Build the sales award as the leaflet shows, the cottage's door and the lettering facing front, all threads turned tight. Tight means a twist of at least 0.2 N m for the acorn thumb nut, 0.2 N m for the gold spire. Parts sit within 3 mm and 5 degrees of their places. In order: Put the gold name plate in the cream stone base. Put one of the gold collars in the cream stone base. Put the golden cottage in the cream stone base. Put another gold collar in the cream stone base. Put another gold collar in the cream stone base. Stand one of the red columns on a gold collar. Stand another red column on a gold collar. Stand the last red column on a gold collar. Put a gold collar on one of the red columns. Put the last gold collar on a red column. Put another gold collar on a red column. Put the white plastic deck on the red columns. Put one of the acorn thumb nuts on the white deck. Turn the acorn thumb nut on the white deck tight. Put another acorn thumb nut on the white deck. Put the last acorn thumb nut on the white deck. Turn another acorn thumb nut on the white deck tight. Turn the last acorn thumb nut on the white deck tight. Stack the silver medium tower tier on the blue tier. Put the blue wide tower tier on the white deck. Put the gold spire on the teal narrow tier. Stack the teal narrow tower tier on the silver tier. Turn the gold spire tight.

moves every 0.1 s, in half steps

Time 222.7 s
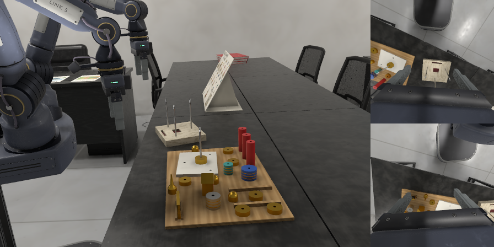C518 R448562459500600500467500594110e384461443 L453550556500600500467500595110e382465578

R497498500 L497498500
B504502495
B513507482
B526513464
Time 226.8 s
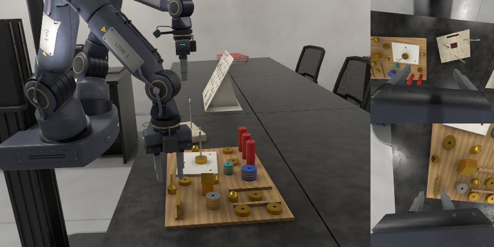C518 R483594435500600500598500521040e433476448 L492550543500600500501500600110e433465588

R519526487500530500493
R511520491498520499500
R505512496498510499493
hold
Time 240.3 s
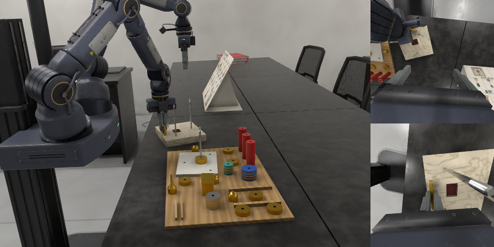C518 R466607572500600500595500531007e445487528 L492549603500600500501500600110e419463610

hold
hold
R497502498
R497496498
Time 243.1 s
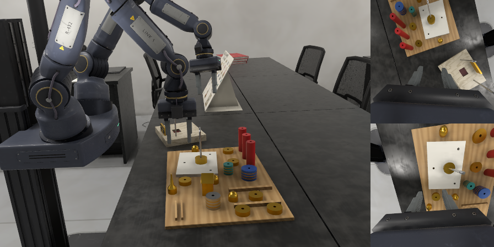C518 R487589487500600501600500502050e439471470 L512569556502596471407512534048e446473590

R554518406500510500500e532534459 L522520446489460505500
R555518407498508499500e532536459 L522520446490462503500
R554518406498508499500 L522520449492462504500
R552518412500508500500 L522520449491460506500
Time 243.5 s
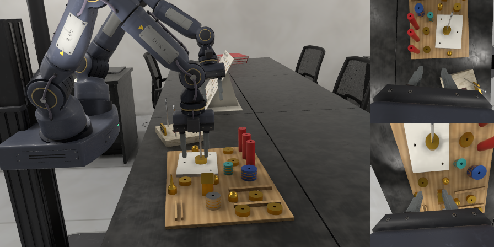C518 R500593465500600500600500495050e446478461 L518574543508593465401510503047e450476583

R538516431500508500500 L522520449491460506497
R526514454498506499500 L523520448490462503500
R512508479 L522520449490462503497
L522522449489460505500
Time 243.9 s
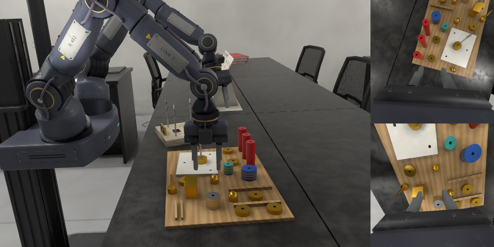C518 R506597454500600500600500491050e450483458 L522578534514592463403506478044e453479575

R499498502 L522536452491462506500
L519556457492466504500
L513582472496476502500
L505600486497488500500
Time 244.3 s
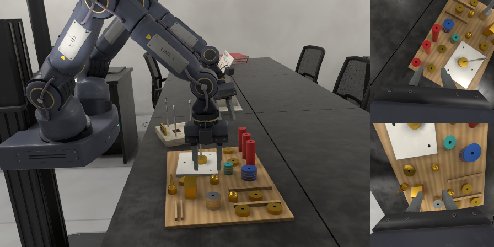C518 R506597454500600500600500491050e450483458 L527589524521590462412500452044e458486567

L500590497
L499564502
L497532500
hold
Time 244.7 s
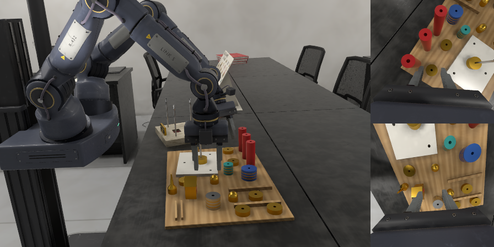C518 R506597454500600500600500491050e450483458 L527604523521590462413500451044e464495566

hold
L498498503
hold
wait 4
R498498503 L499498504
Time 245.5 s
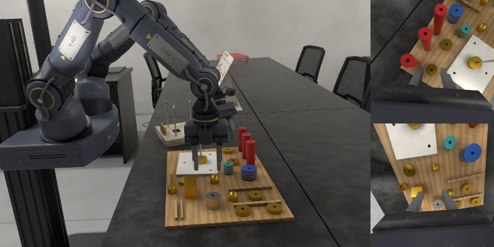C518 R506597454500600500600500491050e450483458 L527604523521590462413500451044e464495566

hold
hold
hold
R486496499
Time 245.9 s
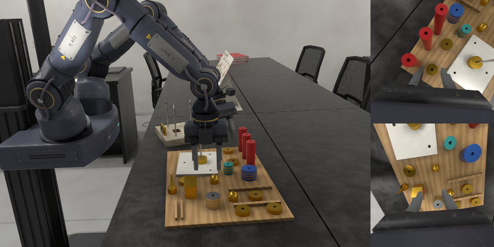C518 R506597454500600500600500491050e450483458 L527604523521590462413500451044e464495567

R472494497500498500500
R455492494
R445490490500496500500
R451494492
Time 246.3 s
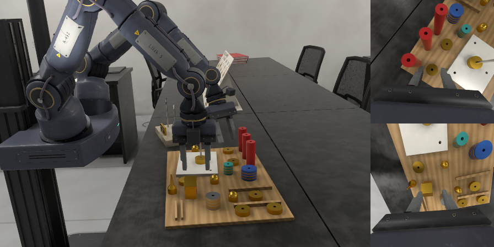C518 R498596453500600500600500492050e445479457 L527604523521590462413500451044e464495567

R466500495
R484502501
hold
R499498502
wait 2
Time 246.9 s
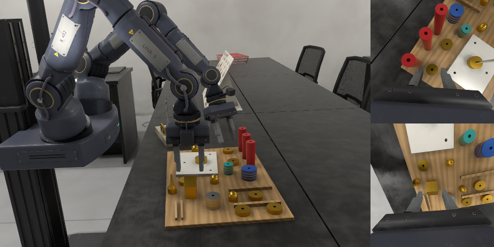C518 R494596452500600500600500493050e443478456 L527604523521590462413500451044e464495567

R497512500 L496516502
R497526500 L496534502500498500500
R497540500 L496546502
R500544500 L499540502
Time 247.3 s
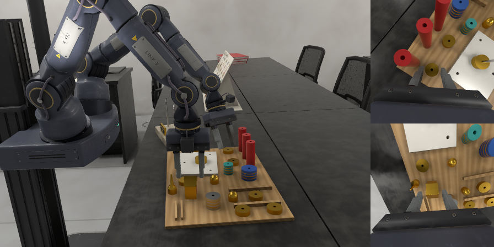C518 R494602452500600500600500493050e445480456 L527611523521590462413500450044e466498567

R498540499 L499524502
R499530502
R498516503
R499504502
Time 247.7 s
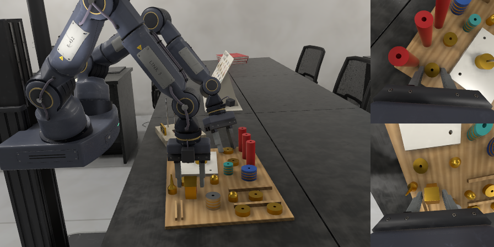C518 R494608452500600500600500493050e450484455 L527613523522590462413500450044e468501567

hold
R497498500500500500493 L499498502500500500493
hold
hold
L499498502498500499493
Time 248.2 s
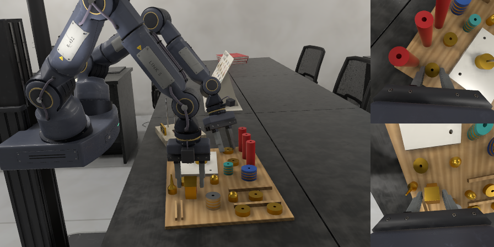C518 R494608452500600500600500493048e450484455 L527613523522590462413500450037e468501567

hold
R499496502500500500493 L498498503500500500500
hold
R499498502498500499493 L497498500500500500493
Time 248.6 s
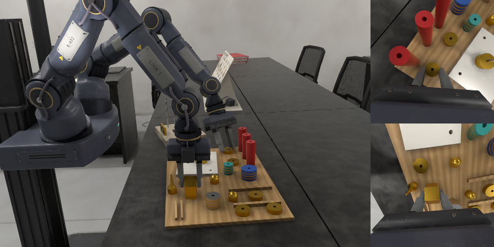C518 R494608452500600500600500493036e450484455 L527613524522590462413500450035e468500567

L499498502500500500504
L499500502
hold
R499500502500500500493
R499500502500500500504
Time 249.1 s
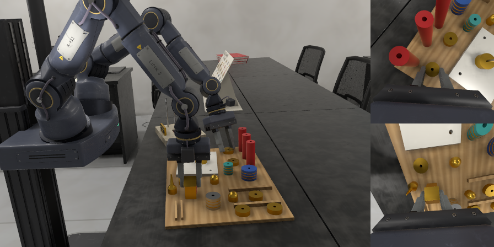C518 R494607452500600500600500493033e450484455 L527613524522590462413500450035e468501567

hold
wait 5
R499476502 L497478500
R499454504501496498500 L497454500
R497440518501486498500 L499422502
